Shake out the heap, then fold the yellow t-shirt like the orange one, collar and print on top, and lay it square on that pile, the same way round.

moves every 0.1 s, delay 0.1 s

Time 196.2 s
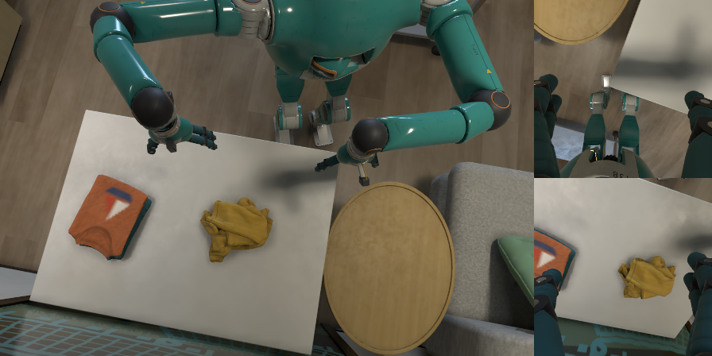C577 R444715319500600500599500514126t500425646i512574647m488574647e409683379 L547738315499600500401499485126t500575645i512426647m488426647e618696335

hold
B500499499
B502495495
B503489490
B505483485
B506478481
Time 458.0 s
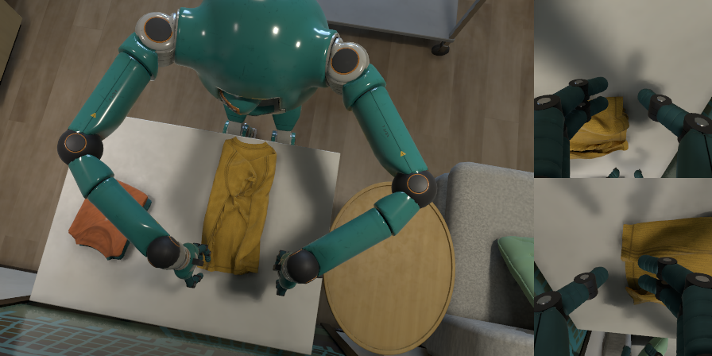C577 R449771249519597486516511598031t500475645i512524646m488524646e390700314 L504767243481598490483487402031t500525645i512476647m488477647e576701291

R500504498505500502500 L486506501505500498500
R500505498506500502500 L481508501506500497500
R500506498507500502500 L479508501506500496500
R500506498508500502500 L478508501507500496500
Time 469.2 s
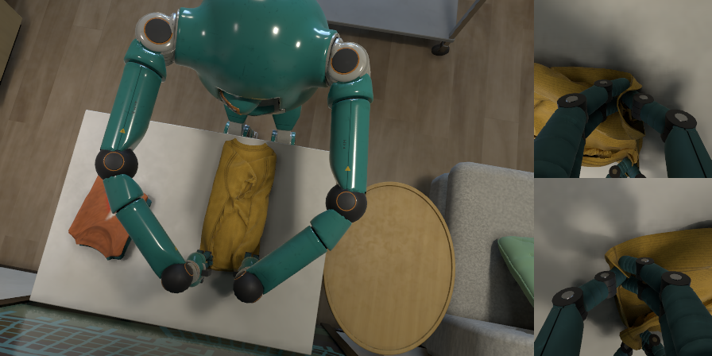C577 R449783251510599513516486598000t500496645i512504647m488505647e407710307 L482781248495598518484517403000t500507645i512499646m488493647e540712285

R501490504498500500500 L500490503497500501500
R500490504498500500500 L501490503497500501500
R501489503498500500500 L500490503497500501500
R501490503498500500500 L501491503498500501500
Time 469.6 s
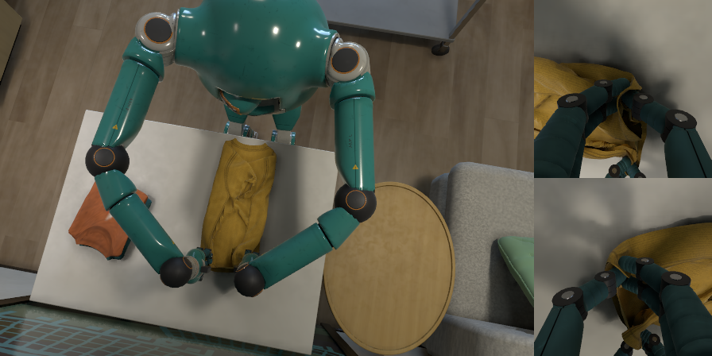C577 R450779252510599510517489598000t500496645i512504647m488505647e404706308 L482777249494599513483512402000t500507645i512499646m488493647e545709284

R501491503498500500500 L501492502498500501500
R500494502 L501494501
R500496501 L500496501
R500498501 L499498501500500500500
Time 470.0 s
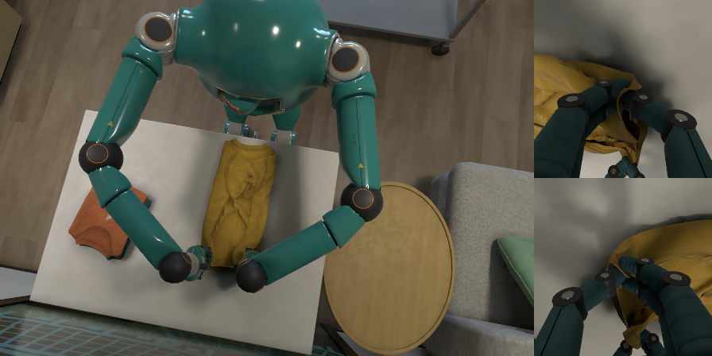C577 R450775253510599507517491598000t500496645i512504647m488505647e401703309 L482773250493599511483509402000t500507645i512499646m488493647e548707284

hold
L500500500
hold
R500500500499500500500 L500500500499500500500
R501497502498500500500 L501497502498500501500
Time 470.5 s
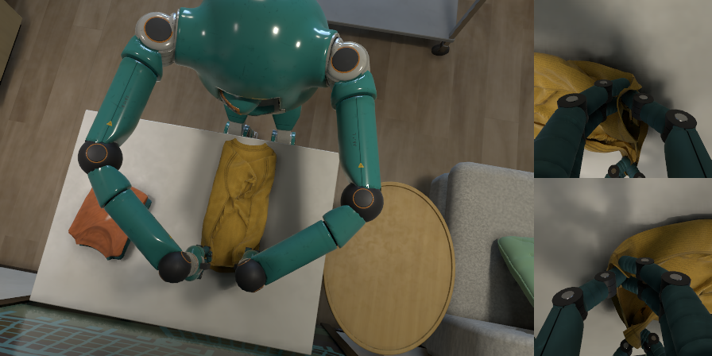C577 R450775253510599507517491598000t500496645i512504647m488505647e400703309 L482773250493599510483509402000t500507645i512499646m488493647e548706284

R501492506497500500500 L501492505497500501500
R502486510495500500500 L502486510495500502500
R502482514493500500500 L502482513494500502500
R503481517493500500500 L503481515493500502500
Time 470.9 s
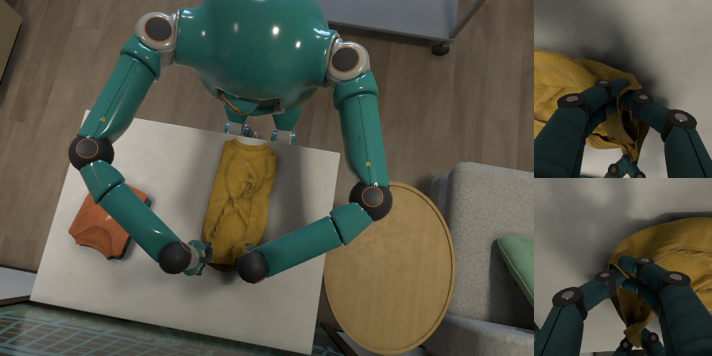C577 R450771256510600501517497599000t500496645i512504647m488505647e397700311 L483769253491600504483503401000t500507645i512499646m488493647e552704285

R503481519492500500500 L502482517493500502500
R503483520492500501500 L503482518492500503500e520482506
R504483522492500501500 L503483519492500503500
R504485523492500500500e487482512 L504484520492500502500
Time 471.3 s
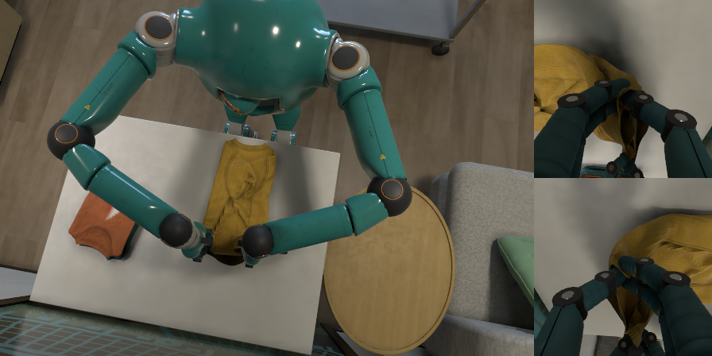C577 R452763264509599489516510598000t500496645i512503647m488505647e389693316 L484761260487599492483490402000t500507645i512499646m488493647e561697287

R504487521492500500500 L504487520493500502500
R502491517494500500500 L503490516494500502500
R502494511497500500500 L501494510496500501500
R501497505499500500500 L500498505
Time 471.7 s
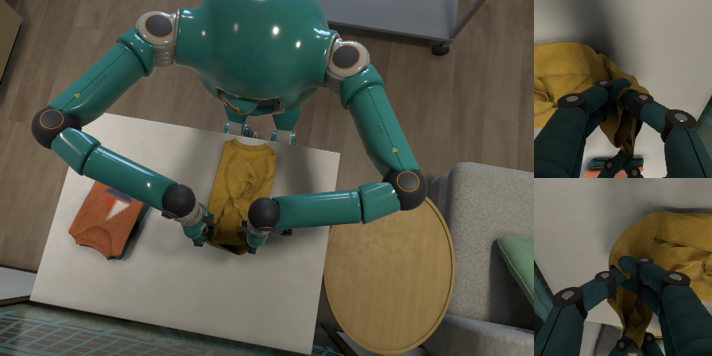C577 R453758272509597478517520597000t500496645i512503647m488505647e384687320 L485756267485597482484480403000t500507645i512499646m488493647e567692289

hold
hold
hold
hold
L500500500 B494500500
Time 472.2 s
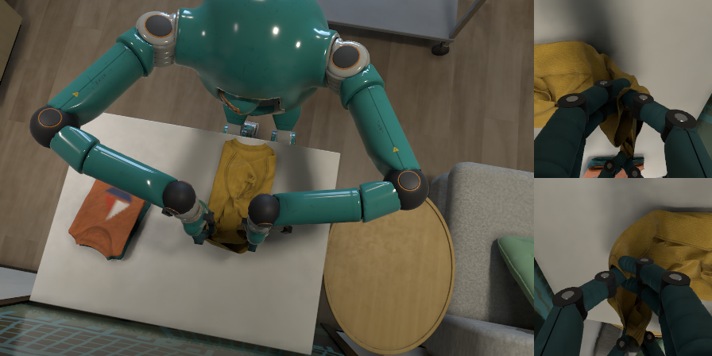C577 R453757273509597478517521596000t500496645i512503647m488505647e383686321 L485755268485597482484480403000t500507645i512499646m488493647e567692289

B482500500
B467500500
R501498505 B454500500
L501498504499500501500 B445500499
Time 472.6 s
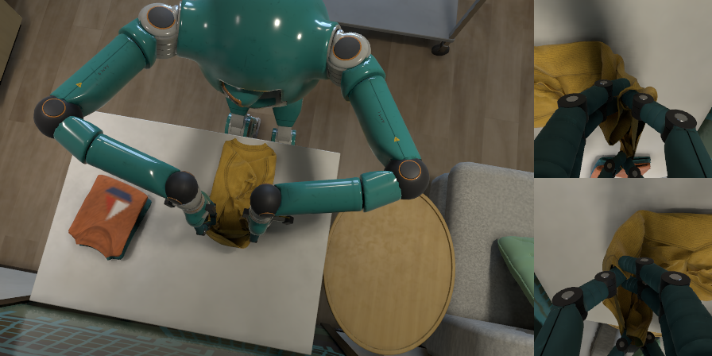C577 R455758281509597478517520597000t500496645i512503647m488505647e384686328 L487756276485597482484480403000t500507645i512499646m488493647e568692296

B440500499
L500500500 B440500500
L500500499 B443500500
B450500499
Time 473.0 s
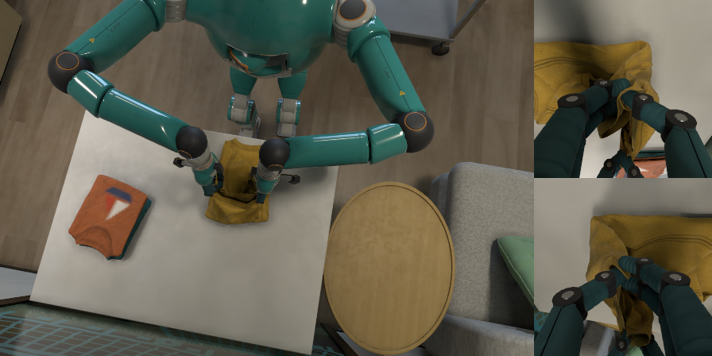C577 R459757307509597478517521596000t500496645i512503647m488505647e388686352 L491755302484597482484479404000t500507645i512499646m488493647e573692321

B461500499
B474500500
B489500500
hold
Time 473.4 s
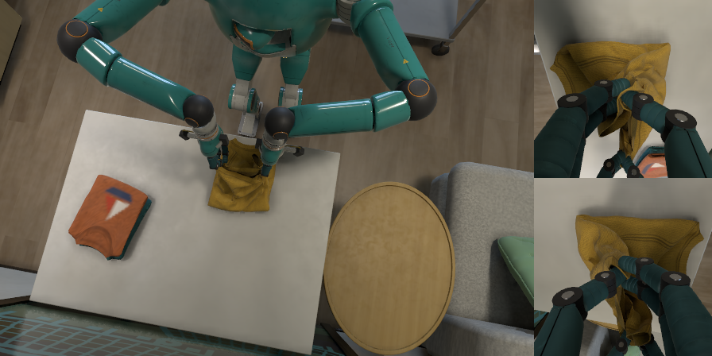C577 R461757323509597477517521596000t500496645i512503647m488505647e391686370 L493755318484597481484479404000t500507645i512499646m488493647e576692338

hold
B499500500
hold
hold
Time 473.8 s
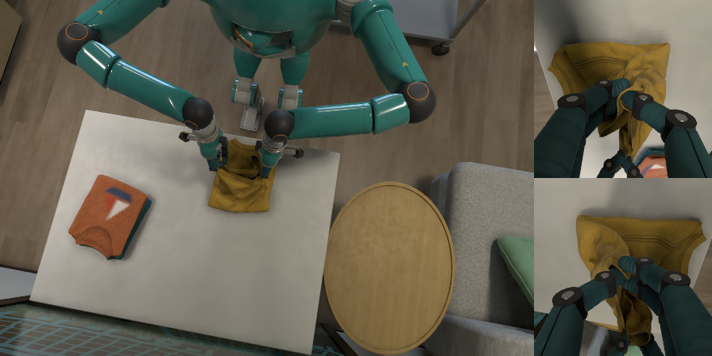C577 R461758322509597478517520596000t500496645i512503647m488504647e391686370 L493755317484597482484479404000t500507645i512499646m488493647e576692338

hold
hold
hold
hold
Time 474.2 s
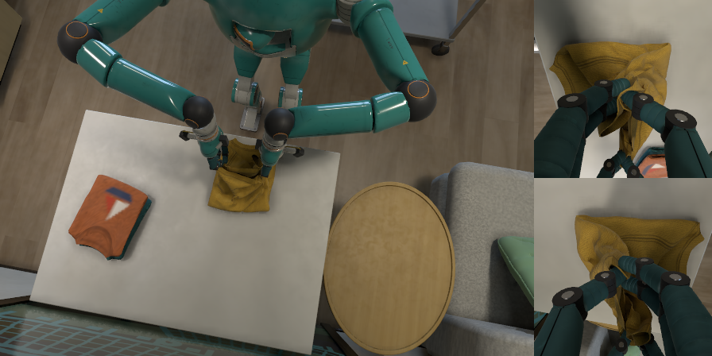C577 R461757322509597478517521596000t500496645i512503647m488504647e391686371 L493755317484597482484479404000t500507645i512499646m488493647e576692339

hold
hold
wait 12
R500501502499500500500 L500501502499500500500
R501503504 L501503504
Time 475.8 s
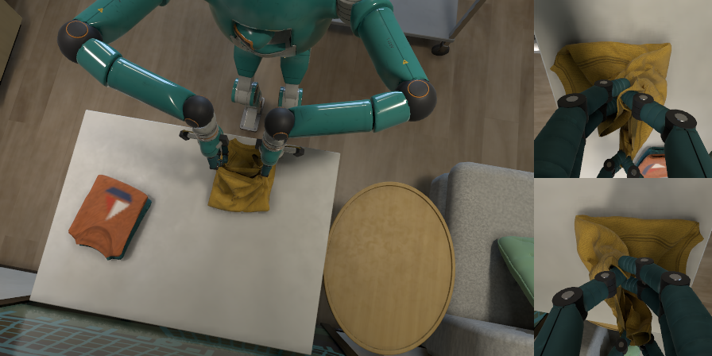C577 R461757322509597478517521596000t500496645i512503647m488504647e391686371 L493755317484597482484479404000t500507645i512499646m488493647e576692339

R501505507498500501500 L502505506498500501500
R502506510497500501500 L502506508497500501500
R502508513496500501500 L502509510496500501500
R502510515495500501500 L502511512495500500500
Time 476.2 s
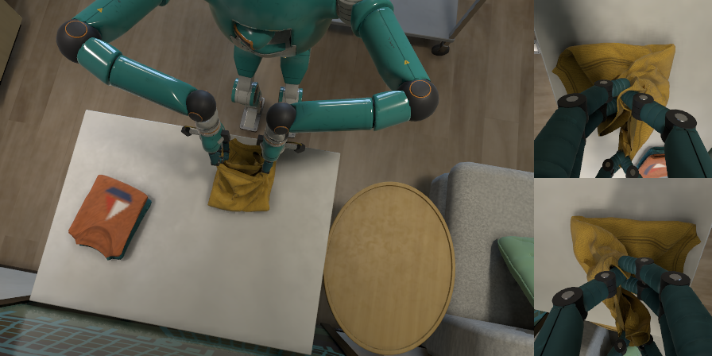C577 R462759326508596474517524596000t500496645i512503647m488504647e391686371 L494757320483596478484475404000t500507645i512499646m488493647e577692339

R502512515495500501500 L503512513495500500500
R502512515495500501500 L503512513495500501500
R502513515495500501500 L503513513494500501500
R501514514495500501500 L503513513494500501500
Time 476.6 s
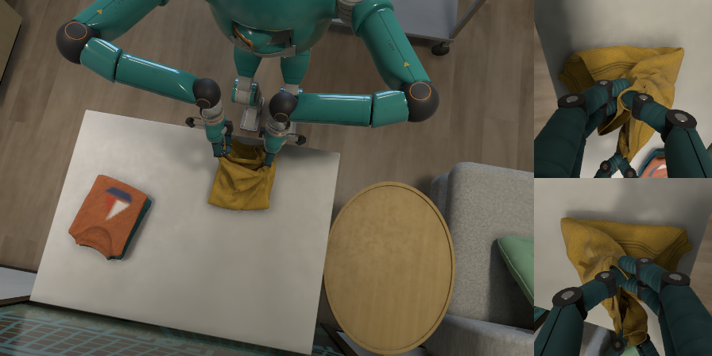C577 R463764332507594467516532593000t500496645i512503647m488504647e389688371 L495763325483594471484468407000t500507645i512499646m488494647e578694339

R501514514495500501500 L503513512495500501500
R501515514494500501500 L502513512495500501500
R502515513494500501500e505509495 L502514511494500501500
R502516512494500502500e505509494 L503515511494500501500e496509498
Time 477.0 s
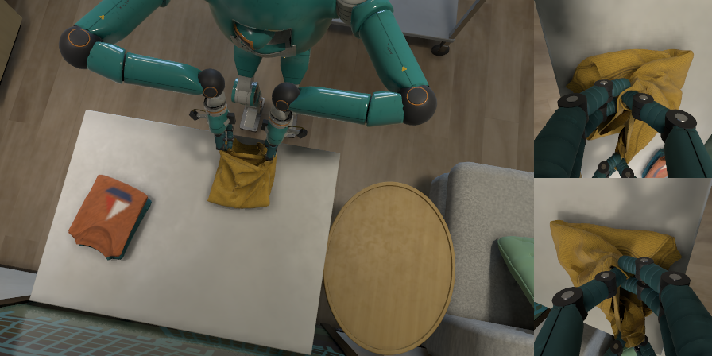C577 R463770338506591459516540590000t500496645i512503647m488504647e389691371 L496768330481591463485460410000t500507645i512499646m488494647e579698339

R501515511494500502500e504512494 L503514510494500501500
R501515511495500501500e503515495 L502514510495500501500
R501515509496500501500e505514494 L502514509496500501500
R501512507496500501500 L502510506496500501500
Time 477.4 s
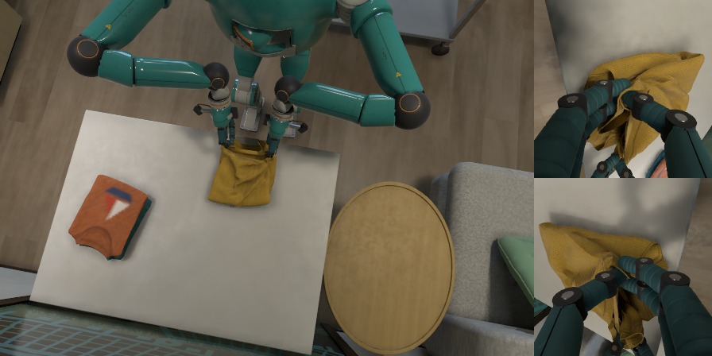C577 R464776342504587451515547587000t500496645i512503647m488504647e391697368 L497775334480587456486453413000t500507645i512499646m488494647e577703338

R500508505497500501500 L501507504497500500500
R500505504498500500500 L500504503498500500500
L500503502
hold
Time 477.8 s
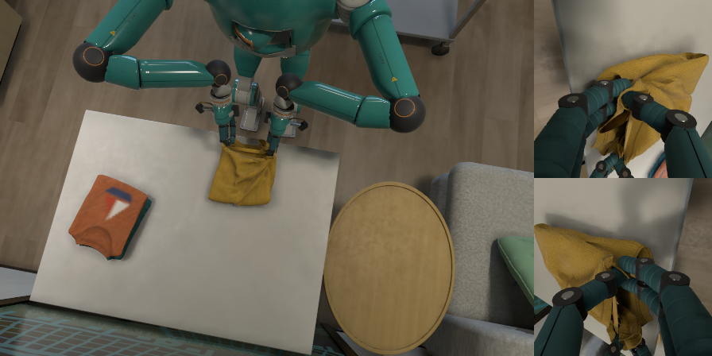C577 R464780344504585448514551585000t500496645i512503647m488504647e393701367 L497777336480585452486449415000t500507645i512500646m488494647e576706337

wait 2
Li500523486m500527485
Rt500520486i500484489m500483490 Lt500479486i500514491m500518490
Rt500499496i500503496m500502497 Lt500499496i500494498m500500497
Rt500482500i500518499m500517500 Lt500515500i500479501m500485500
Rt500478502i500521501m500520501 Lt500519501i500475501m500482500
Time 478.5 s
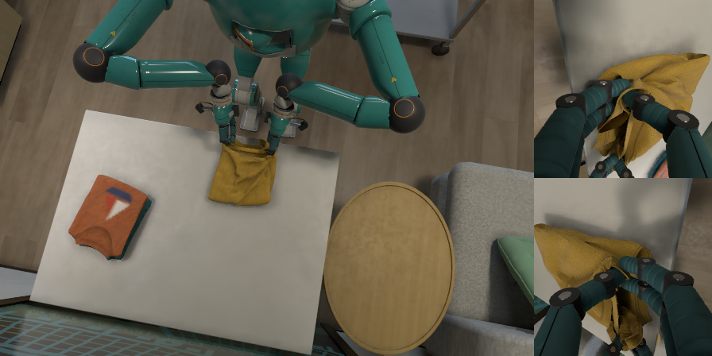C577 R464780344504585448514551585000t500494643i512506645m488506645e393701367 L497777336480585452486449415000t500508644i512498645m488492646e576707337

Rt500480502i500519501m500519501 Lt500519502i500478502m500482501
Rt500491501i500509501m500509501 Lt500508500i500490500m500492500
Rt500498500i500502500m500502500 Li500498500
Lt500499500m500501500
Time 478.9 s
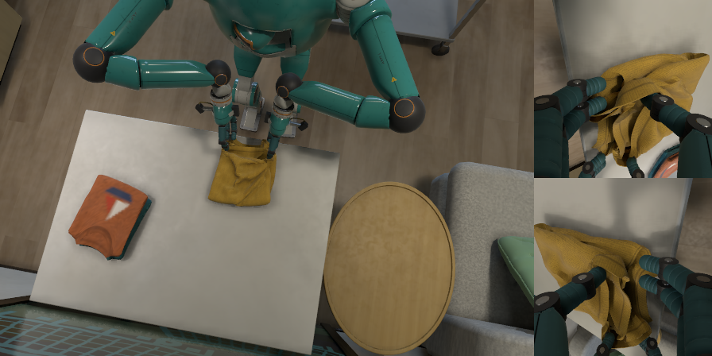C577 R464780344504585448514551585033t500474645i512525647m488524647e393701367 L497777336480585452486449415033t500526645i512475646m488475646e576707337

Rt500501500 Lt500498500i500502500m500502500
Lt500494499i500504499m500505499
R500499500 L501499500t500491497i500507498m500507498
Lt500494498i500505499m500505499
R499498501 Lt500498500
L500499501t500501501i500500501m500500501
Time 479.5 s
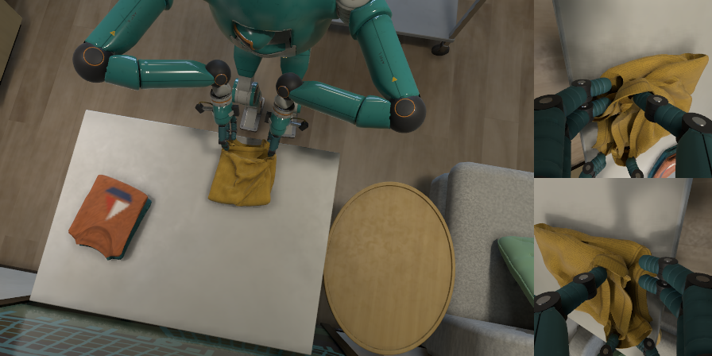C577 R464779344504585448514551585032t500475645i512524647m488524647e393701367 L498777336480585452486449415020t500518643i512481645m488481645e576707337

R500498501 L500497501
R500497501501500500500 L501496501501500500500t500501501
R500494501 L501495501t500501501
R500492502502500500500 L501493501501500500500
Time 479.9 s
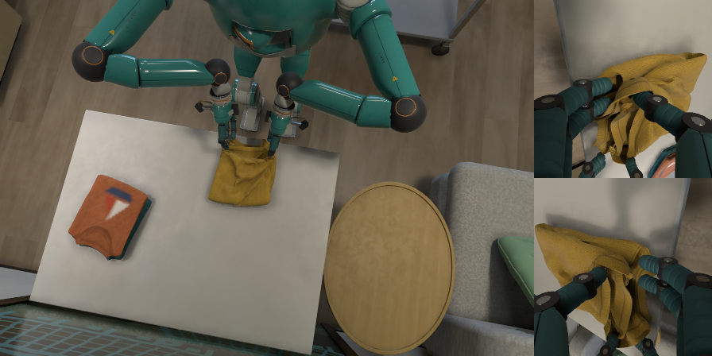C577 R464778345504586448514551585032t500475645i512524647m488524647e392700367 L498776336480586453486450415021t500519644i512481646m488481646e576706337

R499491502 L501491502502500500500
R499491503502500499500 L501490502
R500494502 L501493501501500499500
hold
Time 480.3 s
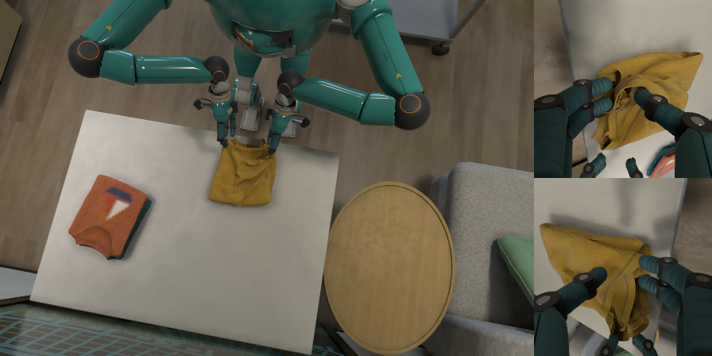C577 R463775346504587451515548586032t500475645i512524647m488524647e391697368 L498773337480587454486451414022t500520645i512481646m488481646e578703338

L500500500t500505501i500495501m500495501
hold
hold
Lt500502500i500498500m500498500
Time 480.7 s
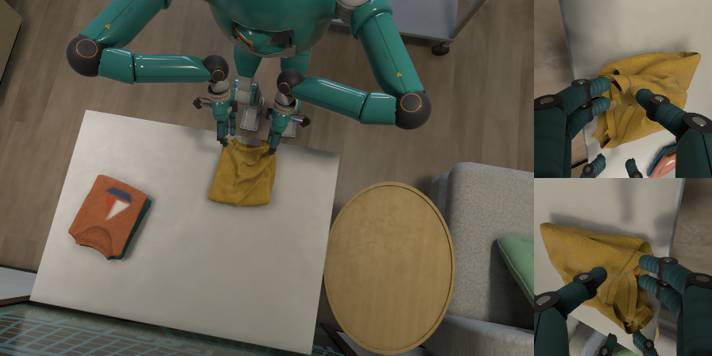C577 R463774346504587451515548586032t500475645i512524647m488524647e391697368 L498772337481587455486452414028t500523646i512478647m488478647e577703338

hold
hold
R499497497501500500500t500497500i500503500m500503500 L500498498501500500500t500504500i500496500m500496500e501494501
R499495494502500500500 L499496495502500500500
R498491489503500500500m500503500 L498492491504499499500t500503500i500497500
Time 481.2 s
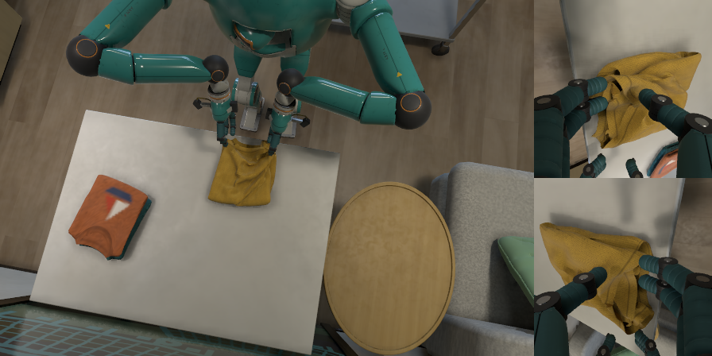C577 R463774345504587451515548587033t500474645i512525647m488524647e391696369 L498772337480587455485452413033t500526646i512475647m488476647e577702338

R498491486505500500500e498486504 L498491488505499499500
R497489480507500499500 L497490483507499498500
R496490477509500499500 L497492480509499498500
R495493474510501499500 L495494477510498498500
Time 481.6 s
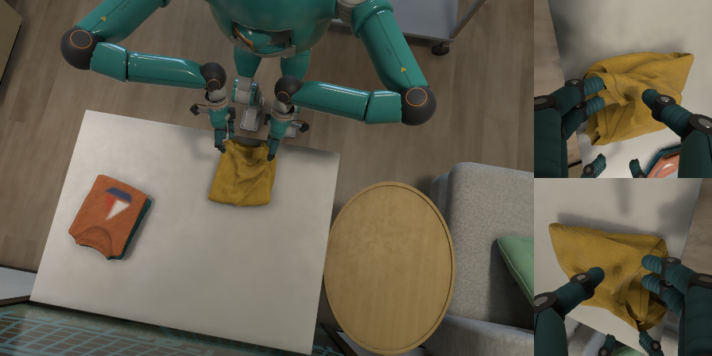C577 R462770340504591458515541590038t500472645i512527647m488527647e390691370 L498768332483591462486459410039t500529646i512472647m488473647e579698339

R496496472512501498500 L495498476512498497500
R496498471513501498500 L495499475513498497500e489498497
R496498471513500498500 L494498474513498497500e489497497
R496498472512500498500 L494499474512498497500
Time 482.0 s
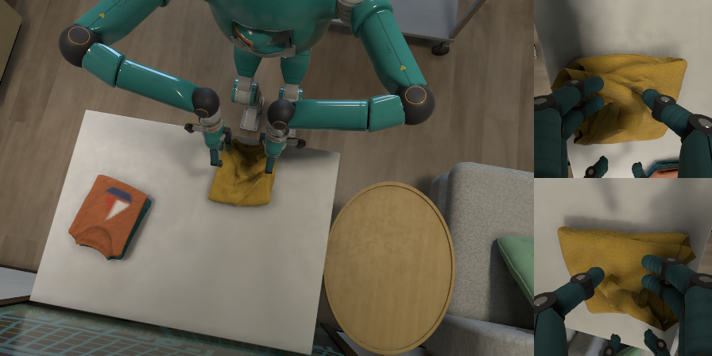C577 R460769328506596474517524595038t500472645i512527647m488527647e390690370 L496767322487597478487476404039t500529646i512472647m488472647e576696338

R496499472512501499500 L495500475512498497500
R495501473513501499500 L495501476513498497500
R496499472512501499500 L495500475513498497500
R496501473512501499500 L495502475512498497500
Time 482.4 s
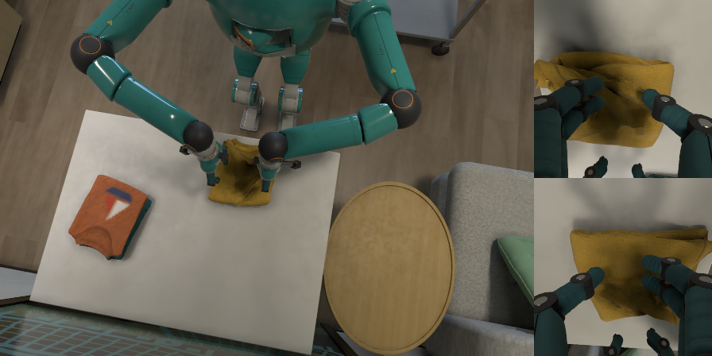C577 R459768317508599493518505598038t500472645i512527647m488527647e397693366 L493766312491600496489495401039t500529646i512472647m488472647e569698336

R496505474512500499500 L495504477511498498500
R496509475511500498500 L495508478511498498500
R496513476510501499500 L496513479511498497500
R496514479509501500500 L497514482509498497500
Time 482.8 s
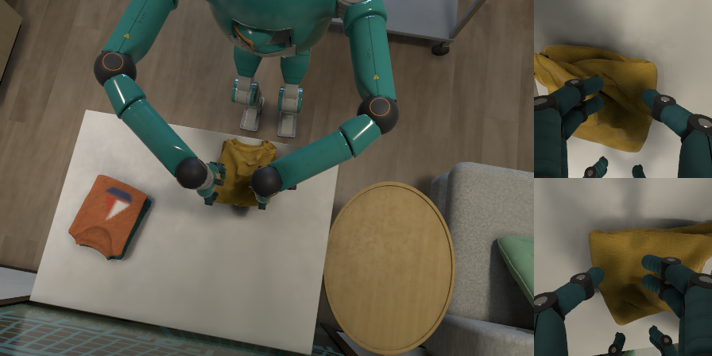C577 R458770306510599512518487597038t500472645i512527647m488527647e408699359 L491768302495599514492514401039t500529646i512472647m488472647e557703334

R497512483507501500500 L497512485507499498500
R498509489505501500500 L498509489504499499500
R498506493503500500500 L499506493503499499500
R499503496501500500500
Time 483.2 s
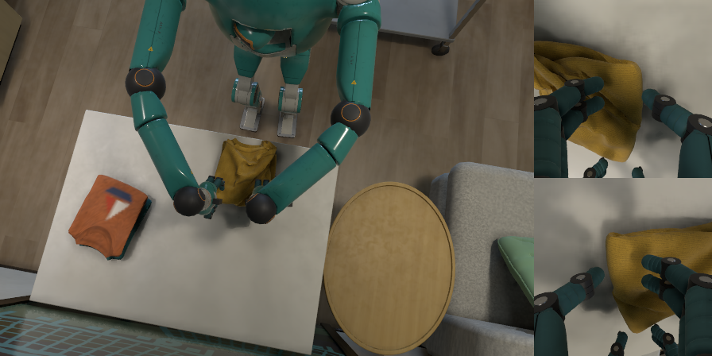C577 R457775299511597523519475595038t500472645i512527647m488527647e423707355 L490773296497597526494526404039t500529646i512472647m488472647e543709334

hold
hold
hold
R500503500 L500503500
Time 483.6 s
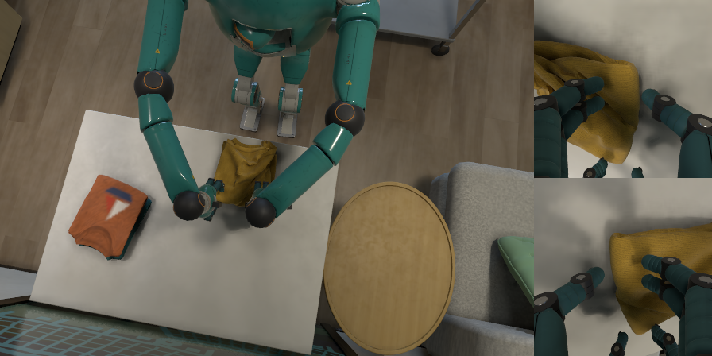C577 R456776298511596525519474595038t500472645i512527647m488527647e427709354 L490774295497596527495527404039t500529646i512472647m488472647e541709334

R500506501501500500500 L500506501500499499500
R500510501 L500509502
R500511501501500501500 L500510502501498499500
R500512502 L500511502501498499500
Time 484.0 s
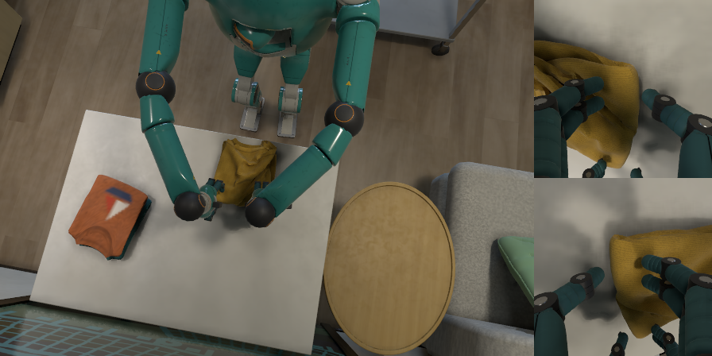C577 R456778299511596525519473594038t500472645i512527647m488527647e427710354 L490776296498596527496527404039t500529646i512472647m488472647e541711335

R500512502 L500511502501498498500
R499510501 L501510501
R500508501501500501500 L500507501500499499500
L500504500
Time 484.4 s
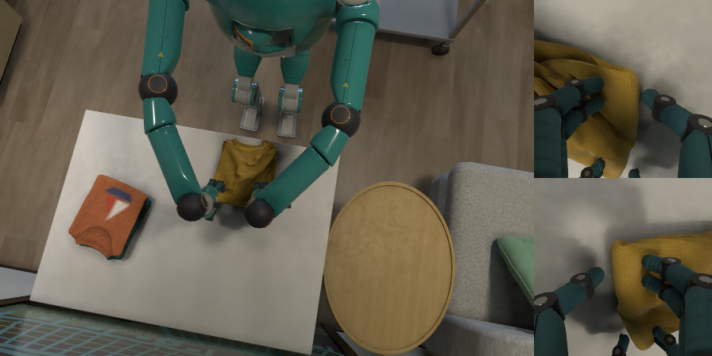C577 R456783299510596526519473594038t500472645i512527647m488527647e428713354 L490781297499596529499529404039t500529646i512472647m488472647e539713335

hold
L500500500
hold
R500500500
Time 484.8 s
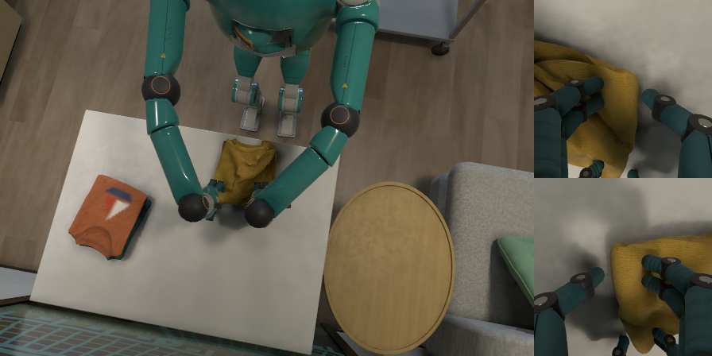C577 R456784300509596527520472594038t500472645i512527647m488527647e430713354 L490782297500596528500528404039t500529646i512472647m488472647e539714335

R500501500 L500501500
R500502500 L500502500
R500502500
L500501500
hold
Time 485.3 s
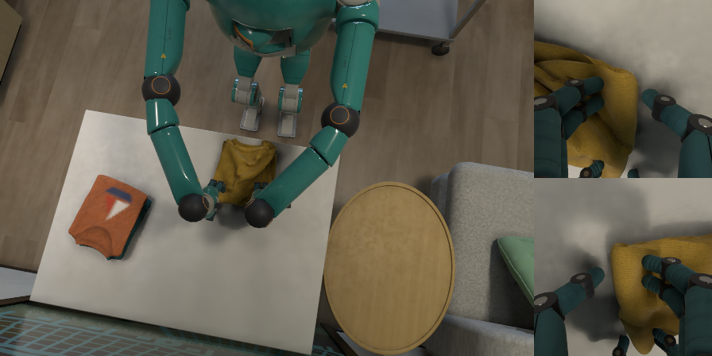C577 R456784300509596527520472594038t500472645i512527647m488527647e430714354 L490782297500596528500528404039t500529646i512472647m488472647e539714335

hold
R500502500 L500501500
R500503500 L500502500
Ri500501500 L500502500
hold
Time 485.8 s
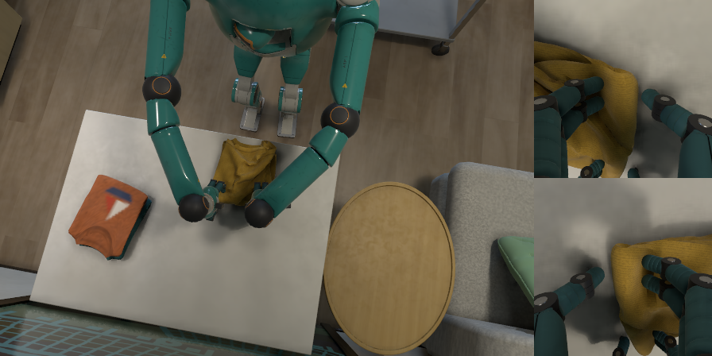C577 R456785300509596527520472594039t500472645i512528647m488527647e430714354 L490783297500596528500528404039t500528646i512472647m488472647e539714335

hold
R500502500 L500503500
R500503500t500499500 L500504500
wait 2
R500503500t500498501
R500504500i500499500
Lt500502501i500501500
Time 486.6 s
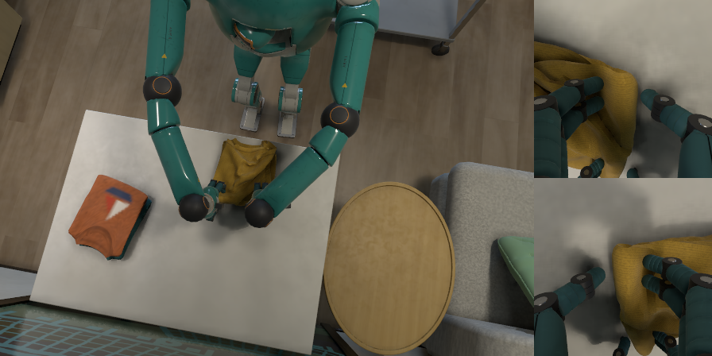C577 R456785299509596526520472594038t500473645i512528647m488527647e430714354 L490783296499596528500528404038t500527645i512472647m488472647e539714335

R500504501
Rt500496502 Lt500503501i500501499
hold
Rt500502501i500496500m500496500 Lt500497501i500505500m500505500
R500505502t500504500i500495500m500495500 Lt500496500i500504500
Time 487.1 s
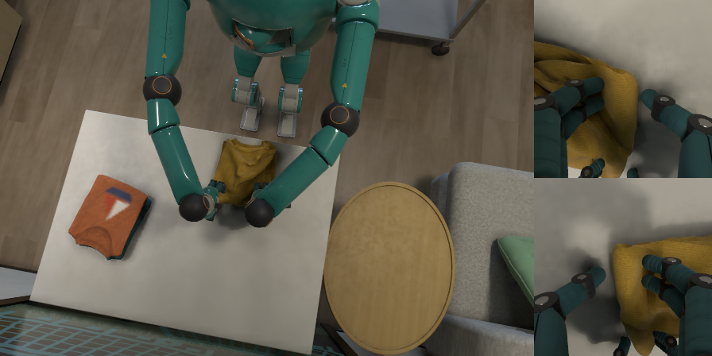C577 R456785299509596526520473594037t500473645i512527647m488527647e430714354 L490783296499596528500528404038t500528645i512473646m488473647e539714335

Rt500505500i500495500m500495500 L500504502t500495500i500504500m500506500
R500505503t500505500i500495500m500495500 Lt500495500i500505500m500506500
R501504504t500504500i500495500m500495500 L501503503t500496500m500506499
Rt500504501i500495500m500495500 Lt500496500i500504500m500506499
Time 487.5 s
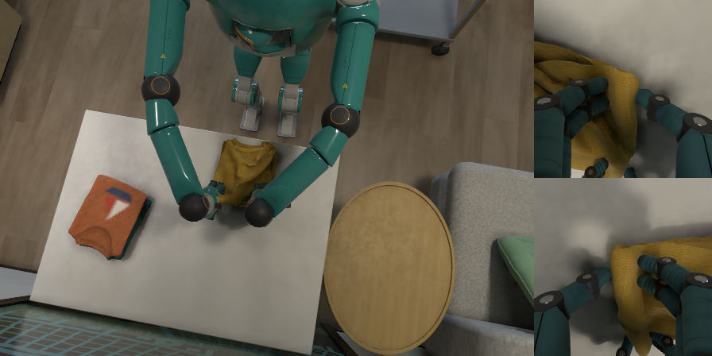C577 R456786300509596526520473594026t500479645i512522647m488522647e429714354 L490783297499596528500528404026t500522645i512478646m488479647e539714335

R501504503t500503501i500495500m500495500 L500502502t500496501i500505500m500506500
Rt500503501i500495500m500495500 L500502502t500496500i500505500
R500504503t500504501i500494500m500495500 L500502502t500496500i500505500m500505500
Rt500504500i500494500m500494500 Lt500495500i500505500m500506500
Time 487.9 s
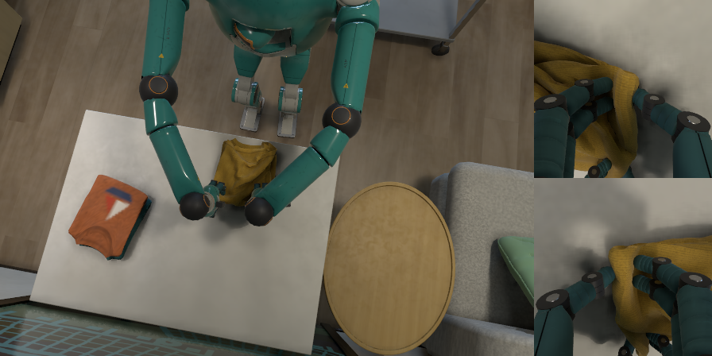C577 R457786301509596526520472594017t500484645i512518647m488517647e428714355 L490783298499596528500528404017t500517645i512482647m488484647e540714335

R500504502t500505500i500494500m500494500 L501502501i500505500m500506499
R501504502t500505500i500493500m500494500 L501502501t500495500i500505500m500507499
R501504502t500505500i500493499m500493499 L501503501t500495500i500506500m500507499
Rt500506500i500498499m500492499 L500503501t500494499i500506499m500507499
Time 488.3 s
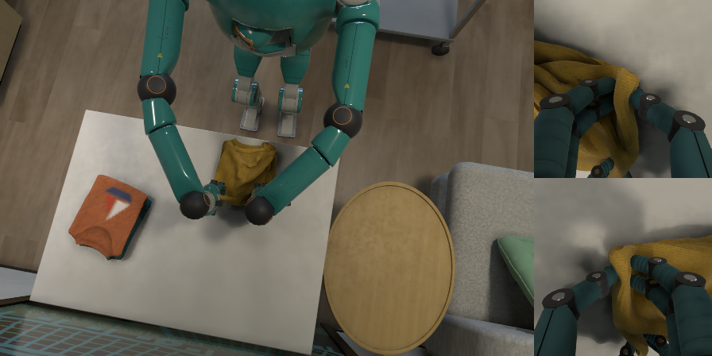C577 R457786302509596527520472594009t500487646i512515648m488513648e427714355 L490783298499596528499528404010t500514646i512485647m488487647e541714335

R500505502t500501499m500492499 L500503501t500498499i500507499m500502499
R500505502t500503499i500497499m500496499 L501503501i500508499
R501505502t500515493i500488496m500488494 L501504501t500492497i500506498m500507497
Rt500526486i500479491m500479489 Lt500480491i500515493m500516493
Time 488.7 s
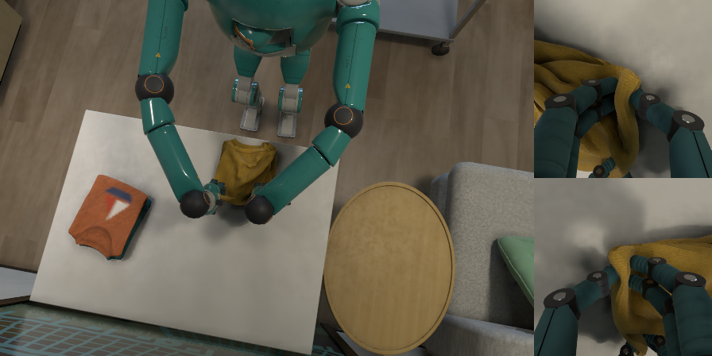C577 R457786302509596526520472594007t500488646i512514647m488510648e425714355 L490783299499596528499528404009t500514646i512488648m488488647e541714335

R500505501t500533479i500473487m500473485 Lt500470483i500523488m500524488
Lt500468480i500525486m500527486
Lm500526487
Ri500476488 Lt500470481i500524487
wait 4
R500503501499499500500 L501502500
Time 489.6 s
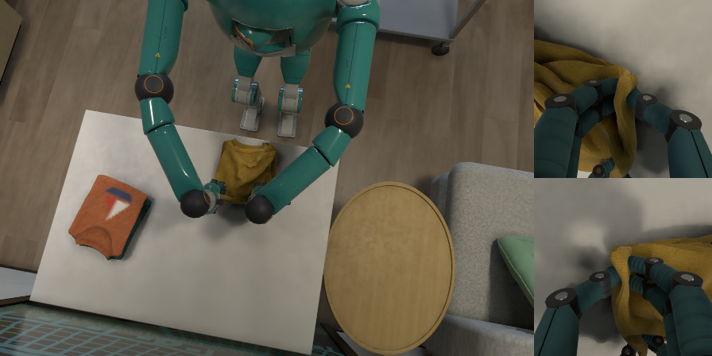C577 R457786302510596527520472594002t500491645i512511646m488510647e425714355 L490783299499596528500528404003t500510645i512490646m488490646e542714335

R500500502 L501500501499500500500
R500496502498500500500 L501496502497500500500
R501492503497500500500 L501492503497500501500
R501486504496500500500 L501488503496501501500
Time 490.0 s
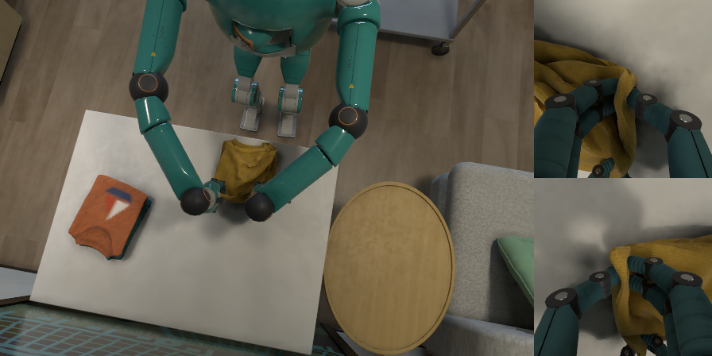C577 R457785303509597524519474595002t500491645i512510646m488510647e422712355 L490782300499597526499526403003t500510645i512490646m488491646e544713334

R501483505495500501500 L501485504495501501500
R501481505494500501500 L501483504495501501500
R501482505495500500500 L501483504495501501500
R501482504495500500500 L500483503495501501500
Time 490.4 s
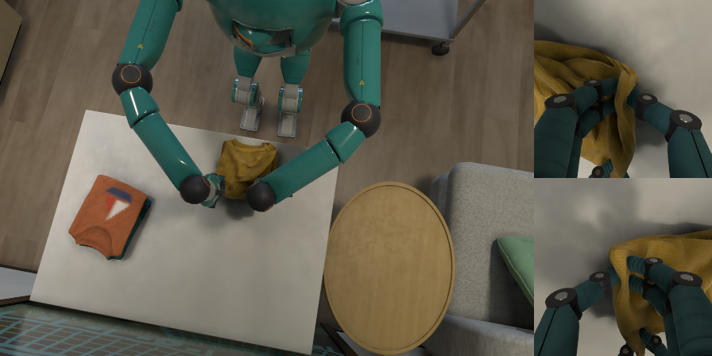C577 R457778305508598517519482596002t500490645i512510646m488510647e414706357 L490776301498598519498519402003t500510645i512490646m488491646e550708334

R501481504494500501500e487481505 L500483502494501501500
R501480503493499501500e487481506 L501483502493501502500
R500481504493499501500e487482507 L501482503493502502500
R500481503493500501500 L500481503493502501500
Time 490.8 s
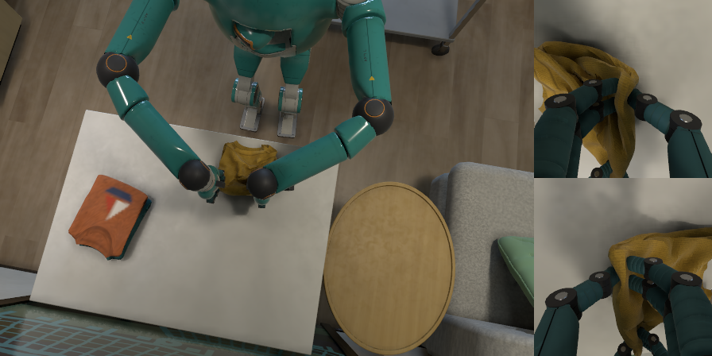C577 R458770306507599507519491598002t500490645i512510646m488510647e408698359 L491768302496599509496509401003t500510645i512490646m488491646e556703334

R501482503493500501500 L500482502493502501500e510483503
R501482503493499501500 L501483502493501501500
R501481504493499501500 L501482502492501502500
R501481504492500501500 L501482502492501502500
